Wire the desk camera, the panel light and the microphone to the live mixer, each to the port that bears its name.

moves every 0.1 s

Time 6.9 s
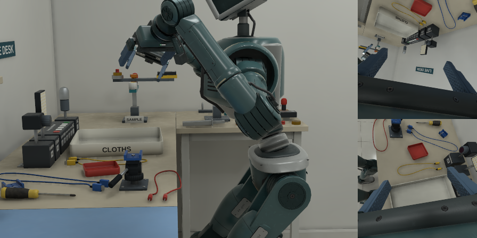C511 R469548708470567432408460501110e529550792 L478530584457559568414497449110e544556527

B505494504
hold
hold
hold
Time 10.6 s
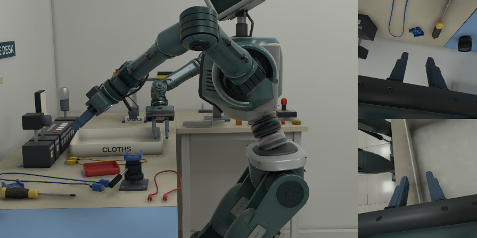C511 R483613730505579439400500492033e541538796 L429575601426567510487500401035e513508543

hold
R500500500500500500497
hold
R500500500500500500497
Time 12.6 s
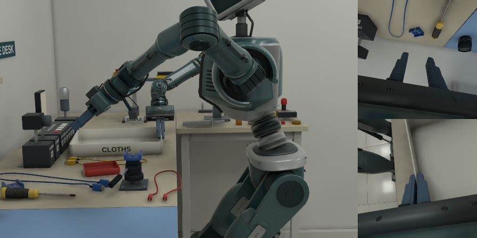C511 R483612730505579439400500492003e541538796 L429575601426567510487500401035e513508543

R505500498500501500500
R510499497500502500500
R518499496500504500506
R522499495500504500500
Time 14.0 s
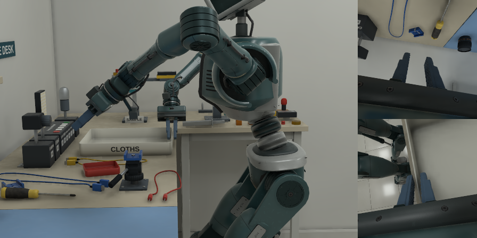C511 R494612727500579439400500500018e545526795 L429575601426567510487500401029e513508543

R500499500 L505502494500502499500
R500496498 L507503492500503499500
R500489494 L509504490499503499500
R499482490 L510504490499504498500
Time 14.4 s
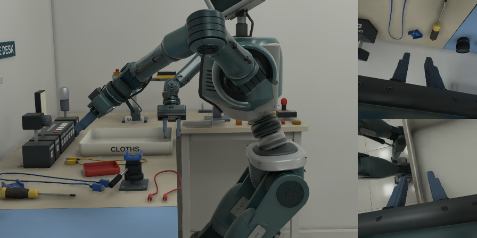C511 R494610726500579439400500500039e545525795 L432576598428568512483500401029e518510539

R497476481499499500500 L510504489499504498500
R494473471 L510503489500503499500
R491475457498498500500 L510504489500503499500
R489479447497498500500 L510504489499504498500
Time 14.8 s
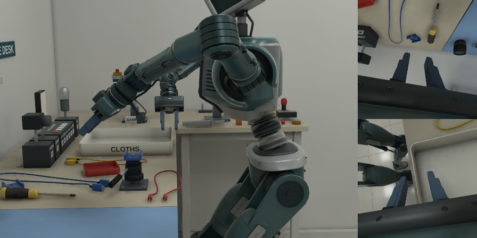C511 R492600715501578438400500498039e543530796 L436578593430569515478500402029e525513535

R487483443496498500500e464586496 L509504490499504498500
R485484440496499500500e451586483 L509503490500503498500
R485484437496498499500e438575468 L510503489500503499500
R485484434496498499500e433560457 L510504489499503499500
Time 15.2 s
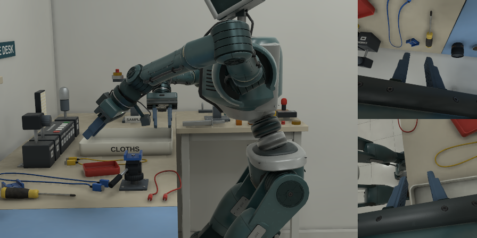C511 R486593691504575434400500495039e524564790 L440579589432571519473500404029e531516532

R486485435496498500500 L510504489499503498500
R487485434496498500500 L510503489499504498500
R491488433497499500500 L510503488500504498500
R496493433498502500500e453512444 L510504488500503499500
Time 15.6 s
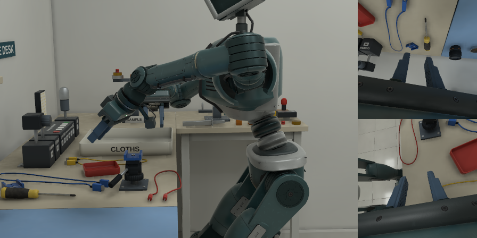C511 R480587664506572431400500492039e498579767 L444580585435573522468499405029e539523529

R503501434499505500500e463509445 L510504489499503499500e518517496
R508507435499507500500 L510504490499504498500e515505498
R512510434500508500500 L510504490499504498500e512488502
R513510434500509500500 L510504489500504498500e512479504
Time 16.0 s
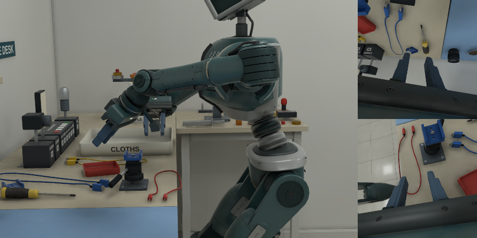C511 R482589640501572430400500499039e485583742 L448582581438574524463499407029e545526528

R513510435500510500500 L511503489500504499500
R513511436500510500500 L510503489499503499500
R513511435500509500500 L512505487499505498500
R513511436500509500500 L513507484499507498500
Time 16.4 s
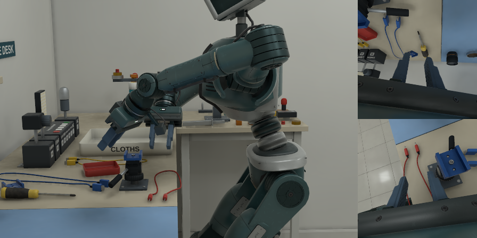C511 R488593609490573432401500514039e482586714 L453584576441576528457500410029e550517530

R511512444500508500500 L517510479499511499500
R510514452500507500500 L521514474499515499500
R507518461500507500500e509495466 L524518469498519498500
R506524468500507500500e507495475 L529522465498524498500
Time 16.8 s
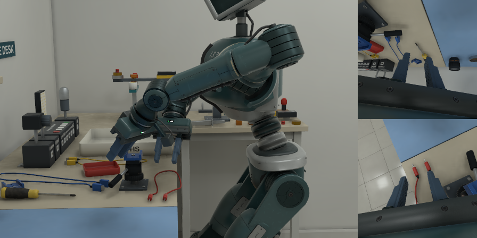C511 R492598588483573434403500525039e487585694 L461589566449578538440500420029e558519531

R503527476500506500500e508499482 L531523464498525498500
R502523485500505499500e507502490 L525518473499521499500
R501516492e503500495 L516512483499514499500
R500508497499501500500 L508506492
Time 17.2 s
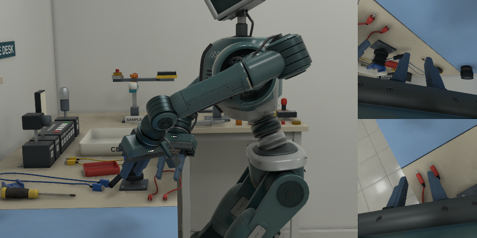C511 R493607581478573436405500532039e489584688 L471596554463578550420500441029e560523530

hold
hold
hold
Re498497500
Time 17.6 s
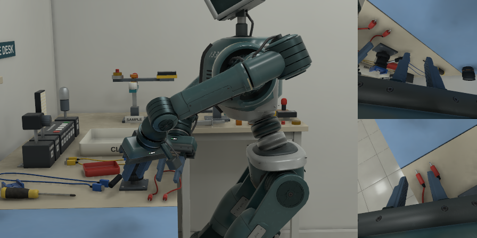C511 R493608581478573435405500532039e489584688 L472597553464579550419500442029e560523530

Re492489500
Re486480499
R499500500e484475499
Re485473498
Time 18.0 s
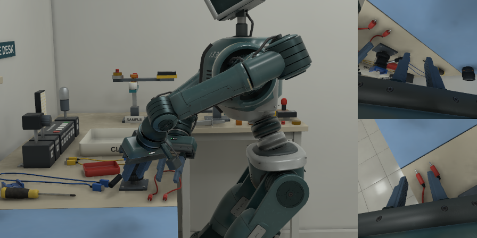C511 R493608581478573435405500532039e484577688 L472597553464579550419500442029e560523530

R499502499500502500500e489477497
R498506498500504500500e496487495
R497512496500505500500e502497494
R497517495500505500500
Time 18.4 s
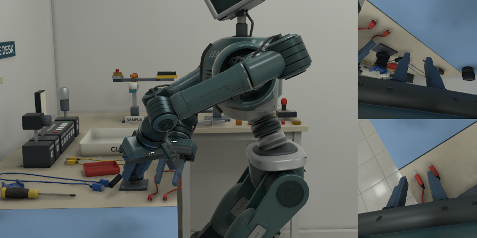C511 R492610580475573436407500536039e482571686 L472597553464579550419500442029e560523530

R497519495500504500500
R498517497
R499514499500501500500
R500510500
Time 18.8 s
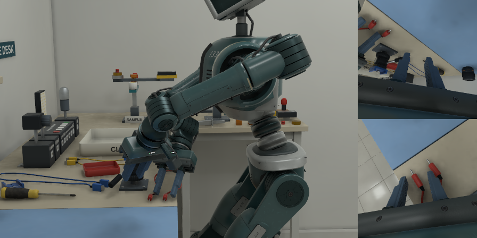C511 R491618579472573438408500540039e484574685 L472597553464579550419500442029e560523530

R500506499
R500503499
hold
hold
R500503500501500500461 L500501499500500500506
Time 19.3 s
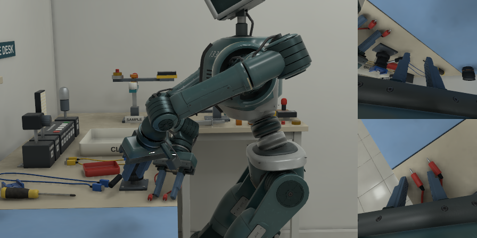C511 R491619578472573437408500540039e485575685 L472597554464579550419500442029e560523530

hold
hold
hold
R496503501
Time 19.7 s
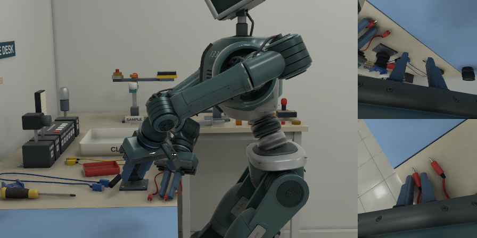C511 R492619578473573437408501540012e485575685 L472597553464579550419500442035e560523530

hold
hold
hold
R497501501 L500500501501501498500
R497496501 L500501502502504495500
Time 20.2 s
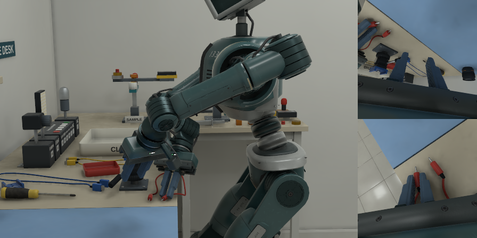C511 R492619578473573437408500540011e485575685 L472597553465579550418501442035e560523530

R497486502 L501503504504508491500
R499473505 L503504506506512485500
R499466513502501499500 L505504508508516480500
R497462522503501499500 L506504508509518477500
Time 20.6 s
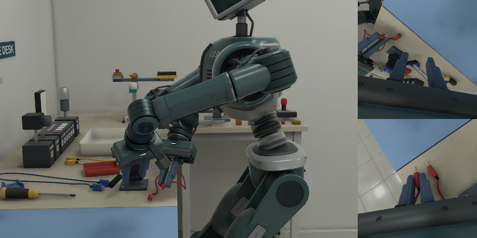C511 R491609581472574438409500541011e482571686 L473598556490579560412521457035e551533527

R496461530504501499500 L506503509508519477500
R496461534504501498500 L507502510506519480500
R495461536505502498500 L508501513502518488500
R493462536505503498500 L509500517496516500500
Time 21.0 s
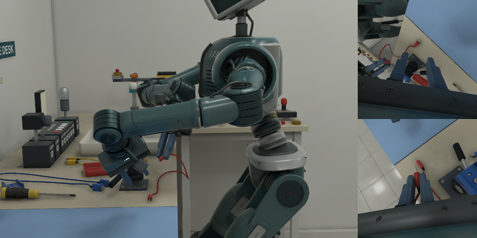C511 R489593594473578443409499542011e475563694 L475599559527572564414547483035e535550528

R489465537503505499500 L509499521491514512500
R482471538501509499500 L509499524487512520500
R475477539499513500500 L509500525486512524500
R469481540498516500500 L508501524486511524500
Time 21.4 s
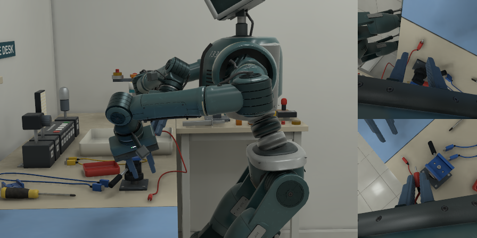C511 R482581610468579448415499552011e471558705 L479599569518587546403523494035e543542527

R468484539498517500500 L506507520489509520500
R467484538497517500500 L504516515492506514500
R473487531498514500500 L502521508496504508500
R480491523499510500500 L501520503
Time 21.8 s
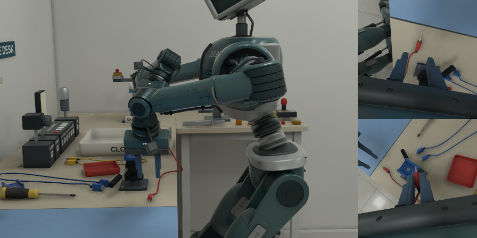C511 R469574626457577454429502570011e469556718 L481604575502594534400501503035e548536527

R488495513499506500500 L501514500
R495498506 L500506500
R499499501500501500500
L500500500
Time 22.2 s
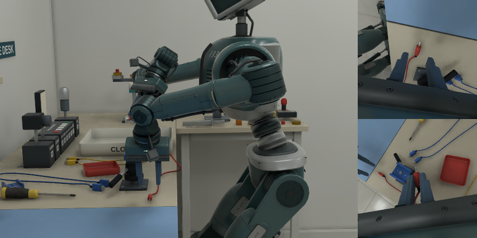C511 R466573629454577456433502574011e469556721 L481608576501594534400500503035e547537527

hold
hold
L499505502
L499510504
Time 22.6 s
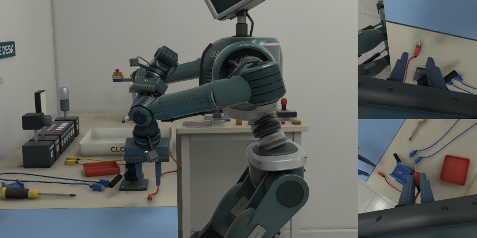C511 R466573629454577456433502574011e469556721 L481609576501594534400500503035e547537527

L499516505500501500500
L499518505
L499518504
L500516502
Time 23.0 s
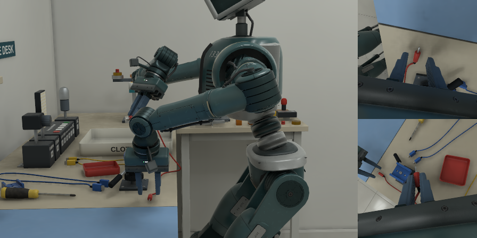C511 R466573629454577456433502574011e469556721 L481616578502594534400500504035e544541527

L500512500
L500508500
hold
hold
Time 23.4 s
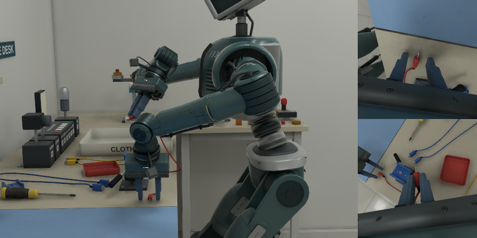C511 R466573629454577456433502574011e469556721 L481619578502594535400500504035e543543527

L500500500
hold
L500500500500500500464
hold
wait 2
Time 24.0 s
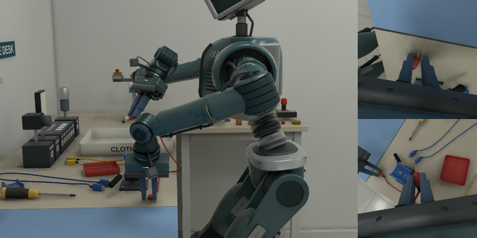C511 R466573629454577456433502574011e469556721 L481619578502594534400500504012e543543527

hold
hold
L500499500
R499498503 L500495500
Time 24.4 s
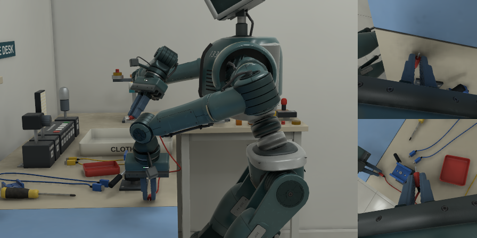C511 R466573629454577456433502574011e469556721 L480618578501594534400499504002e544543527

R497495508500501500500 L500487501
R494490515500503500500 L499477504500501501500
R494489515500503500500 L497472504500501502500
L498483502
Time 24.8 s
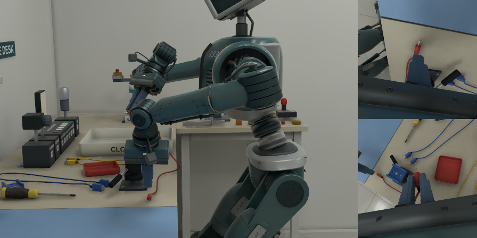C511 R464569634453577457435502576011e469554724 L480610579500594534400498505000e545540527

hold
hold
R500500500 L500500500
L500500500500500500532
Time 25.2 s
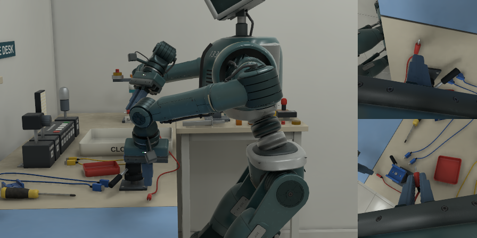C511 R464569634453577457435502576011e469554725 L480610579500594534400498505000e545539527

L500500500
hold
hold
hold
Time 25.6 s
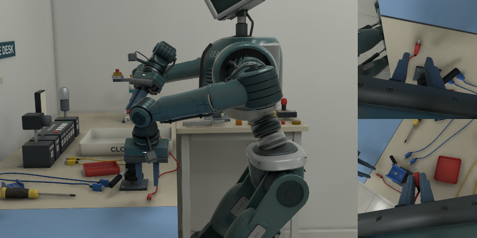C511 R464569634453577457435502576011e469554725 L480610579500594534400498505032e545539527

hold
hold
L500501500499500500500
L500503499498500500500
L501509498494499499500
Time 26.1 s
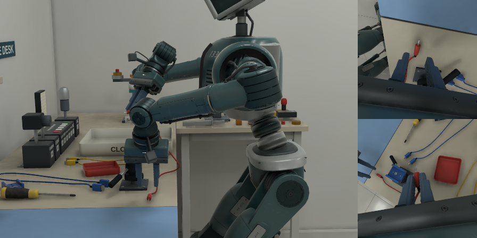C511 R464569634453577457435502576011e469554725 L480611578500595532400499505032e545540527

L501517496489498499500
L500520497490499499500
L500518498494499499500
L500515499
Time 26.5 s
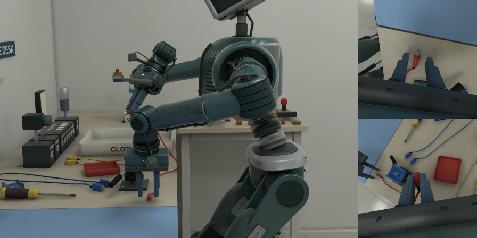C511 R464569634453577457435502576011e469554725 L480618577501598521400501503032e542545527

L501511500
L500506500
L500503500
hold
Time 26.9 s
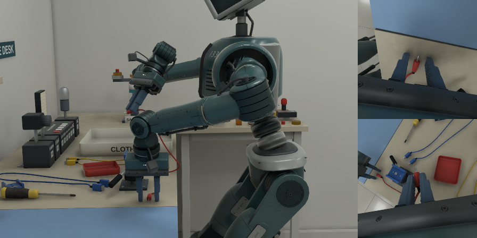C511 R464569634453577457435502576011e469554725 L480621577501598521400500503032e541546527

hold
L500501501500500500489
L500502501
hold
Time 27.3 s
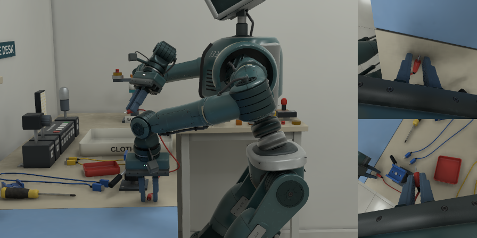C511 R465569634453577457435502576011e469554725 L481621578501598521400501503021e541546527

hold
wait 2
L499502501500500501479
hold
hold
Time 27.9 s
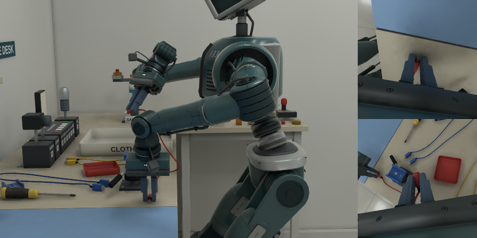C511 R465569634452577457435502576011e469554725 L481621578501598520400500503011e541546527

hold
hold
hold
R499499502 L499499500
R497497505500501500500 L499494500
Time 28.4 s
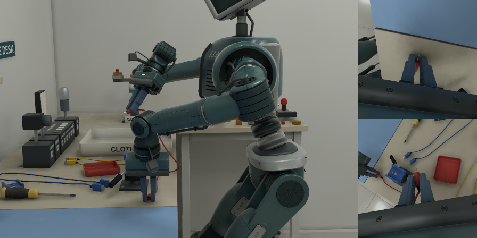C511 R464569635453577457435502576011e469554725 L480621578501598521400500503011e541546527

R495495511500502500500 L499482501501501501500
R493492517500503500500 L497469504501503502500
R491490522500504501500 L493457508501507504500
R490490525500504501500 L489448513502511507500
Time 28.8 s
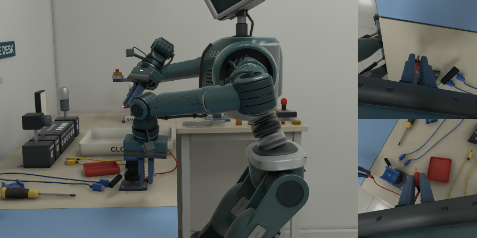C511 R461566642450577460439502579011e470553730 L478606580498598522401495510011e542543527

R490490526500504500500 L485443517502513509500
R489490526500504500500 L484440519503515510500
R487491530500505500500 L483438520503516511500
R484493539500506501500 L482438521503516511500
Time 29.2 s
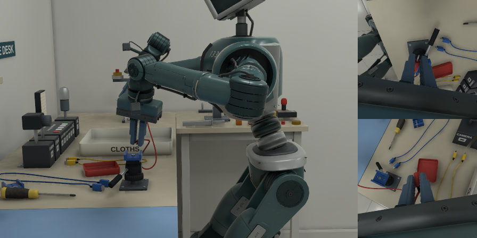C511 R456562654447576463444502583011e471552740 L472581588488596527407480530011e538545527

R480496550500507501500 L480442524503516511500
R475498559500508501500 L477450528503516511500e453514513
R473500564500509500500 L471462535503516511500e446512519
R473500567500509500500 L464476543503516511500
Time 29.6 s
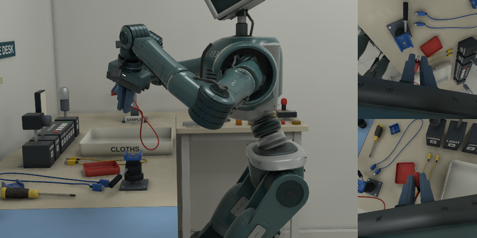C511 R446561679443576469454502589011e481553760 L461562600480592535420464549011e519551533

R473500566501509501500 L460487548502516511500
R473500567501509501500 L457491551502516511500
R474500566500509501500 L458492551503515511500
R473500567500509502500 L457493552503515512500
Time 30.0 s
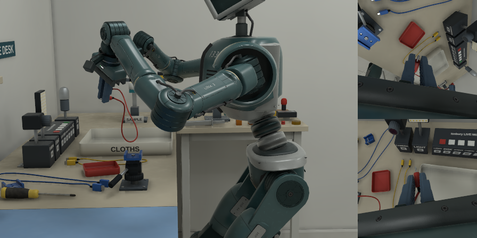C511 R435561706438575477466501594011e497553778 L444558621476587543440452564011e497554547

R473500566500509501500 L457493552503515512500
R474501566500509501500 L457493551503515511500
R475508563500509501500 L457493551503515511500
R477518559501509501500 L457493551503515512500
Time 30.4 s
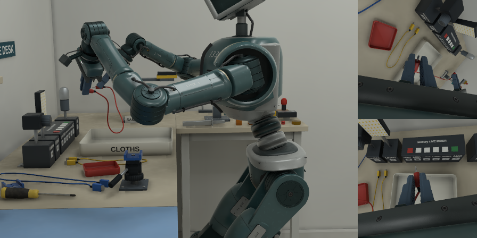C511 R424563733435574485478501598011e510551787 L427555643474581552464442573011e482554565

R480531552501509501500 L458492550503514512500
R482544547501510502500 L459491548503514512500
R483552542500509502500 L461488545503514511500
R484554540500509501500 L466485540503513510500
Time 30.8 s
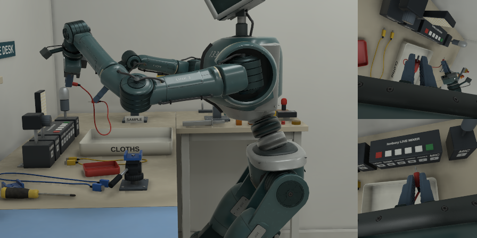C511 R417579750432573493489500599011e519553791 L413551661474576560486436575011e473549583

R484552537500508501500 L469481536503512510500
R484549529500507501500e498510497 L472478533502511510500
R485539518 L473477530502511509500
R489525507501502500500 L475478527502510508500
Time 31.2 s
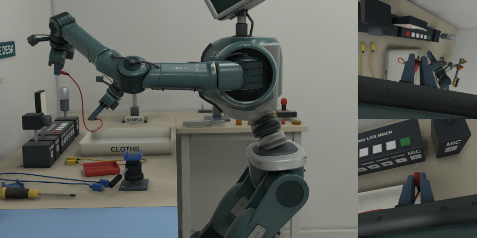C511 R410598763431572499499500600011e519558790 L402542676476571566508433574011e470539601

R493513501 L479482523502509507500
R497505500 L485487516502506505500
L491493508501503503500
L495497502
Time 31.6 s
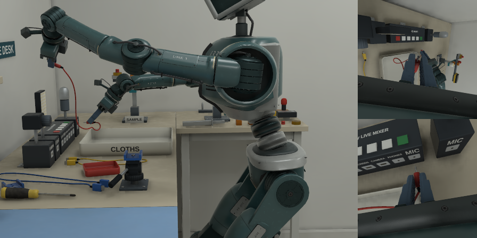C511 R409602763431573500500500600011e517559789 L395537683478567570520433571011e471527615

R500499499
hold
hold
hold
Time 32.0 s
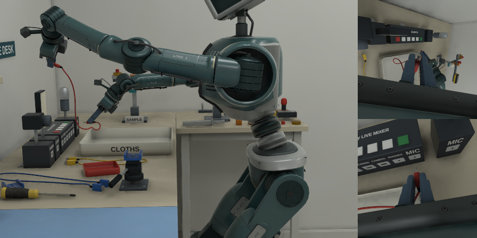C511 R409602763431573500500500600011e517559789 L395536683477567570520432571011e472526616

hold
R493502500499500500500
R486506499
R481510499
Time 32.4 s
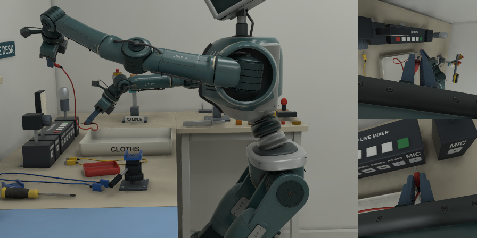C511 R405603762431573499499501600011e515561787 L395537683477567570520432571011e472527616

R480514499500499501500
R487515499
R495515500
R500511500
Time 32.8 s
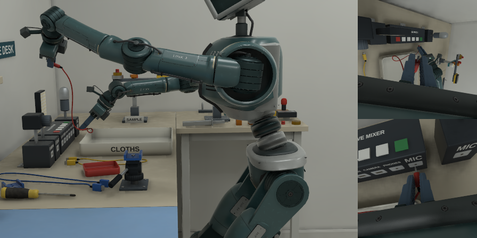C511 R400609762431572499499501600011e511564784 L395536683477567570520432571011e472527616

R500508500
R500505500
hold
hold
